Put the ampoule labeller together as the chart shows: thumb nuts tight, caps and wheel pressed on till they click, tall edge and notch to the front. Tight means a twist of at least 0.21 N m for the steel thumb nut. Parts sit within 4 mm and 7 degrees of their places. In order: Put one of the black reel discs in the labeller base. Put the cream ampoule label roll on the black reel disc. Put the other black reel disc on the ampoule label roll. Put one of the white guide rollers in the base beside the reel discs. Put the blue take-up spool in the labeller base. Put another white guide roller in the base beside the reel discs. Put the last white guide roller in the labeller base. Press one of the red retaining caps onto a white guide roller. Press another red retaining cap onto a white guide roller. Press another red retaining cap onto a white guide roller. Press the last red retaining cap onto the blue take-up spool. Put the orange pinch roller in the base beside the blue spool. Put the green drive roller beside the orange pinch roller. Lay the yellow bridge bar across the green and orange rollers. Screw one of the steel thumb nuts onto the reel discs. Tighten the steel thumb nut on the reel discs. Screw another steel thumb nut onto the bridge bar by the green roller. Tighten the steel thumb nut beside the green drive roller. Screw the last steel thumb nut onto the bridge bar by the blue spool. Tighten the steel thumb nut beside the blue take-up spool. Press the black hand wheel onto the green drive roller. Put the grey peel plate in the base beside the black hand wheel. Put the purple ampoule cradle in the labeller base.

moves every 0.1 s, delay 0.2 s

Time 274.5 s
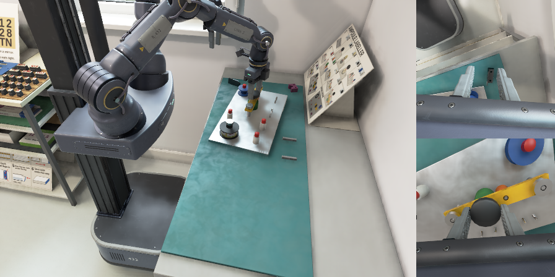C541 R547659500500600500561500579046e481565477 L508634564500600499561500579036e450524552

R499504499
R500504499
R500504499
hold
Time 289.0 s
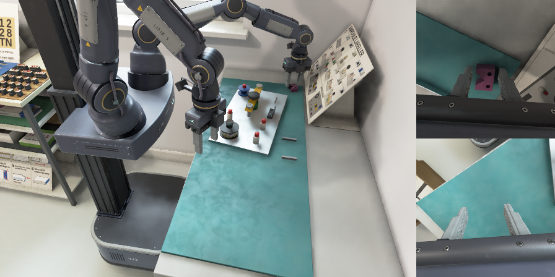C541 R499634399500600500561500579057e446521418 L597674543500600500599500514041e523588545

hold
L499498499500500500460
hold
L499499500
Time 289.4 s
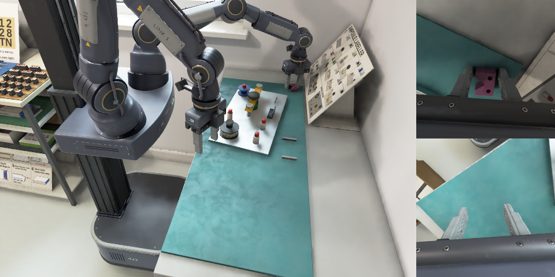C541 R499634399500600500561500579057e446521418 L597676543500600500599500514041e523589545

hold
hold
hold
hold
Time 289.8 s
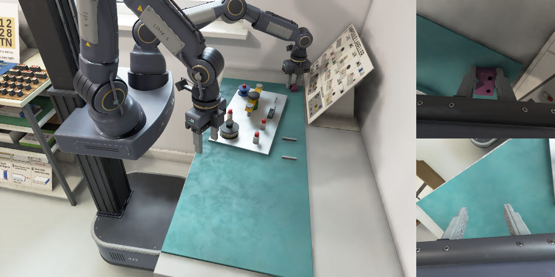C541 R499634399500600500561500579057e446521418 L597675543500600500599500514030e523589545

hold
L498491498500496500500
L496483495500489500500
L492478489500477500500
L487480483500467500500
L486484480500461500500
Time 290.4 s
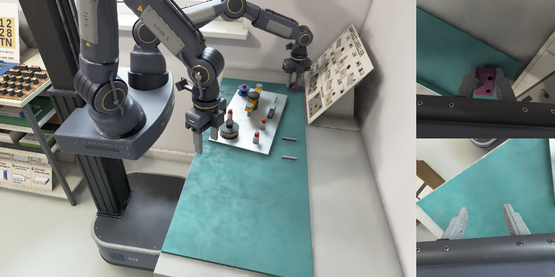C541 R499634399500600500561500579057e446521418 L597672543500600500598500521029e523586545

L486489480500459500500
L486492480500458500500
L487493481500459500500
L487493482500458500500
